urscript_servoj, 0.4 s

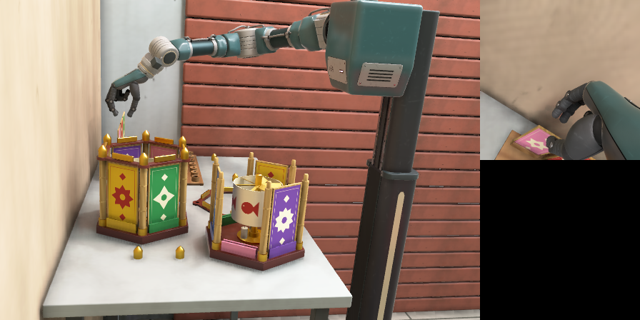R joints 71 56 -79 87 54 -50 40, 662 -282 220, 7 -1 -100, 100 1 7, 26, tips 15 26 124, 23 67 125, 6 67 125, -10 40 66, -21 39 59. Torso joints 775. Base. Camera 547 1199 514, -16 -95 -28, -99 15 7
servoj([1.2378, 0.9764, -1.3816, 1.5160, 0.9345, -0.8785, 0.7061])
rq_move(186)
set_thumb([0.015, 0.026, 0.124])
set_index([0.023, 0.067, 0.125])
set_middle([0.006, 0.067, 0.125])
set_ring([-0.010, 0.040, 0.066])
set_little([-0.021, 0.039, 0.059])
set_torso([0.775])
set_base([0.000, 0.000, 0.0000])

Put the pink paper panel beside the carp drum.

servoj([1.1841, 0.9518, -1.3994, 1.3748, 0.9611, -0.7456, 0.6234])
set_thumb([0.015, 0.025, 0.124])
set_middle([0.006, 0.068, 0.125])
set_ring([-0.010, 0.040, 0.065])
set_little([-0.022, 0.039, 0.059])
